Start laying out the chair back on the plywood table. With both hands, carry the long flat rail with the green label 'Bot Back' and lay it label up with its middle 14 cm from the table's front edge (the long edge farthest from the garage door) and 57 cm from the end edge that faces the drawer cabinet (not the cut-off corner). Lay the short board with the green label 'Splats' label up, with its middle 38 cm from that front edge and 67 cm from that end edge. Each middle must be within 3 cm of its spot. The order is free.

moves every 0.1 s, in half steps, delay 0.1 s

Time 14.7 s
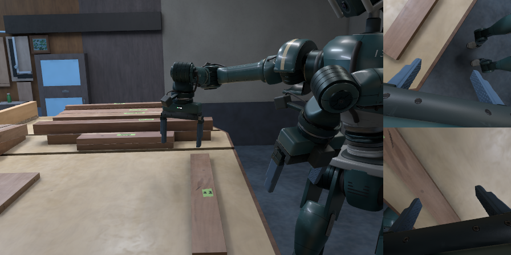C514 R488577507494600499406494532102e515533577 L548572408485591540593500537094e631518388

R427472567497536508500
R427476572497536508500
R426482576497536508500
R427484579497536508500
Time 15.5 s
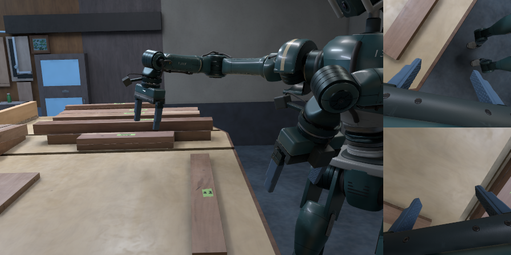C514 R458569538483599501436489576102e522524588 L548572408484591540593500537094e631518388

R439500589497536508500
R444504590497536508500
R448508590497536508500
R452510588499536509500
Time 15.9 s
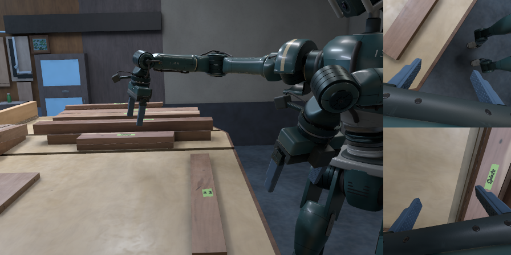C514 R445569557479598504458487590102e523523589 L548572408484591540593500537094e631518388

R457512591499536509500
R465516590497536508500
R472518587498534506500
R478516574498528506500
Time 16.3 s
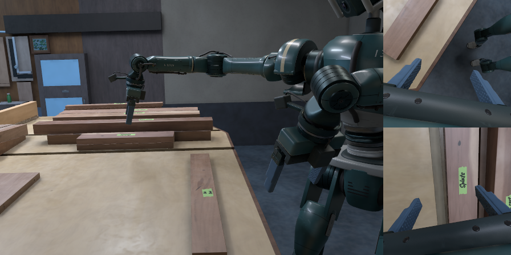C514 R436572576475597508484488598102e523523589 L548572408484591540593500537094e631518388

R486512558499522504500
R494506534501514503500
hold
hold
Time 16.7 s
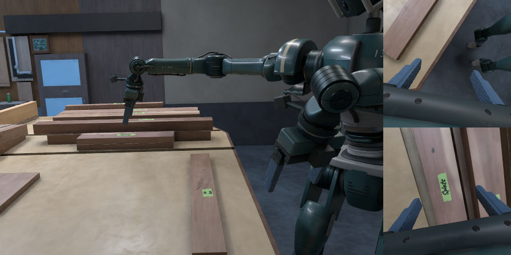C514 R434574586474596511498488599102e523524588 L548572408484591540593500537094e631518388

hold
R495524497
R492550495
R492568495500500500500
R492570497
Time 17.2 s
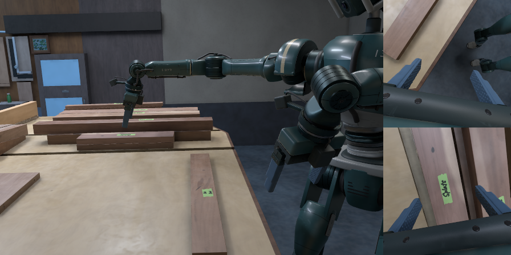C514 R433577586474596511498488599102e522525587 L548572408484591540593500537094e631518388

R493558500
R495542497
R497520491497500501500
R499504480
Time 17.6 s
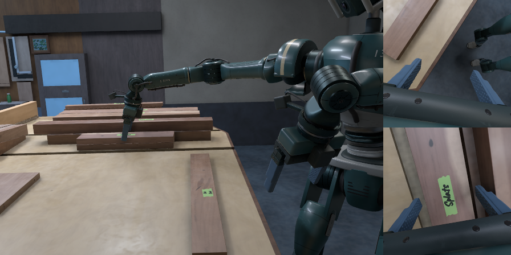C514 R432591585474596511498488599102e520529585 L548572408485591540593500537094e631518388

R499494476494500501500
R500494474490500501500
R500496481488500500500
R500500488488500500500
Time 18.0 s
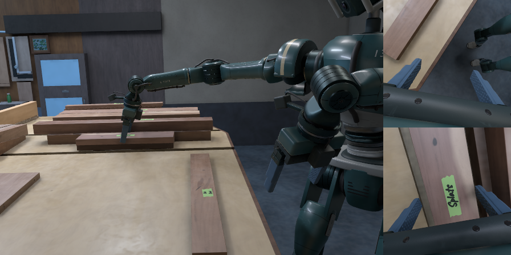C514 R431592582474596508498491600102e520530585 L548572408485591540593500537094e631518388

R500510493490500501500
R499518497493500500500
R500516500
hold
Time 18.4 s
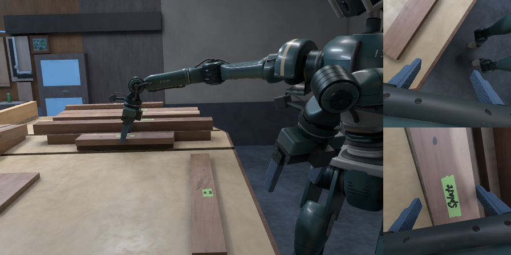C514 R432593579474597500499499600102e520530584 L548572408484591540593500537094e631518388

hold
R500500500500500500460
R500500500500500500460
R500500500500500500460
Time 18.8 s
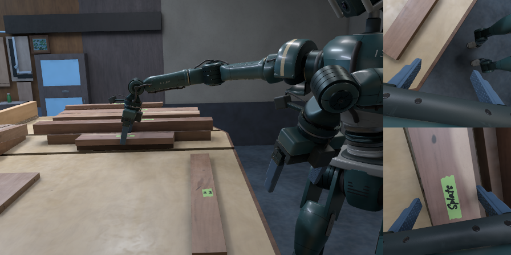C514 R431594580474597500499499600101e520530584 L548572408485591540593500537094e631518388

R501500498500500500460
R500500500500500500460
R500500500500500500490
R500496500500500500490
R501482496500500500490
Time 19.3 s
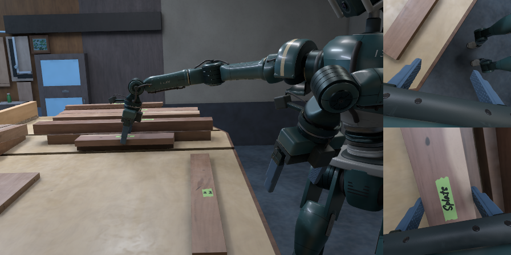C514 R431594580474597500499500600085e520530584 L548572408485591540593500537094e631518388

R501466491
R502458487
R504460486
R502476489
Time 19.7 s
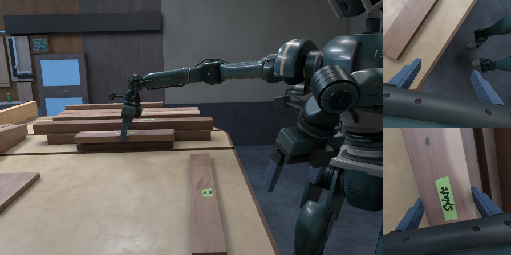C514 R432589578474597500499499600085e520529585 L548572408485591540593500537094e631518388

R501488496
hold
hold
R504494472
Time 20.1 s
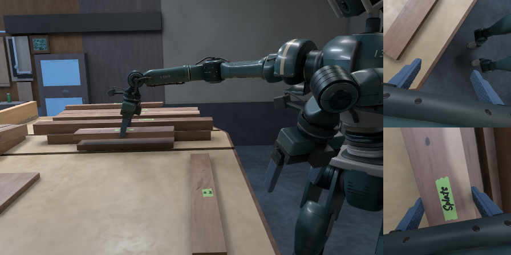C514 R432587576474597500499500600085e521528585 L547572408485591539593500537094e631518388

R508494441
R513492411
R515492397
R517492387497498501500e483510479
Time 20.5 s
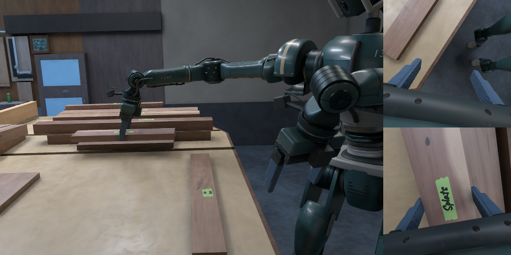C514 R434586563474597501499499600085e520529585 L547572408485591539593500537094e631518388

R516492384
R516494384
R517498387
R515500386
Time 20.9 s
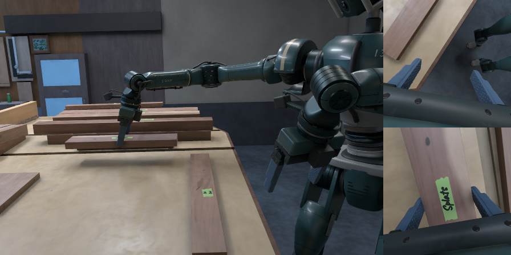C514 R437585542474597500499500600085e517532579 L548572408485591539593500537094e631518388

R515500386
R518504385
R517510387
R516520388
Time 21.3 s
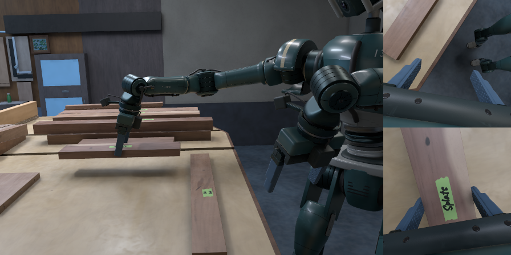C514 R441587515474597500499500600085e512538567 L548572408485591539593500537094e631518388

R514530394
R512540412
R511548436
R507544464
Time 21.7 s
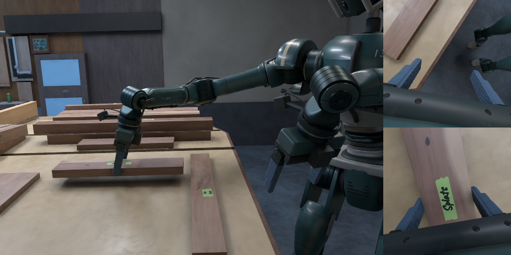C514 R443594495474597500498500600085e508544551 L547572408485591540593500537094e631518388

R504536483500500500525
R499518497
hold
R502502501
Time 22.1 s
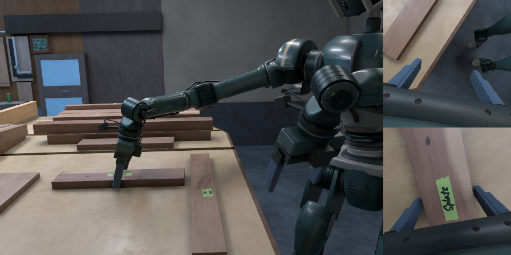C514 R444600491474596500499500600102e509547547 L548572408484591539593500537094e631518388

hold
hold
hold
hold
R502470501
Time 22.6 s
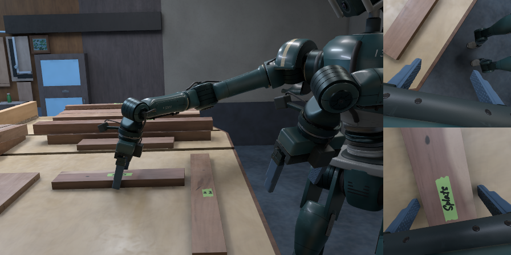C514 R444601491474597500498500600110e509547547 L548572408485591540593500537094e631518388

R505438503
R514412504
R523408508
R537412512
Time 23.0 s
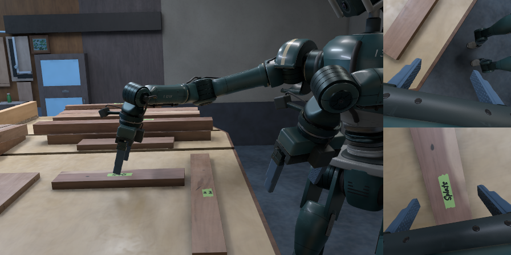C514 R446587492473596500498500600110e508543549 L548572408485591540593500537094e631518388

R548422517
R553440518
R547460516
R529482510
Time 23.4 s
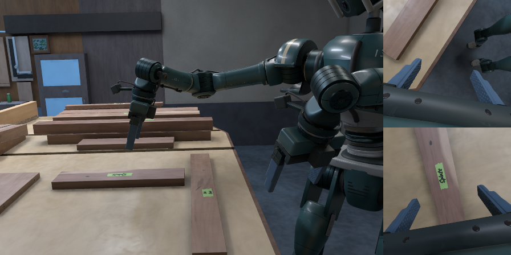C514 R456572495473596500498500600110e508538557 L548572408485591540593500537094e631518388

hold
hold
hold
hold
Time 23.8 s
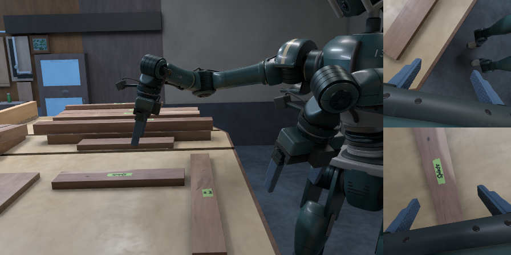C514 R458571496474596500499500600110e509537559 L548572408485591540593500537094e631518388

hold
hold
hold
hold
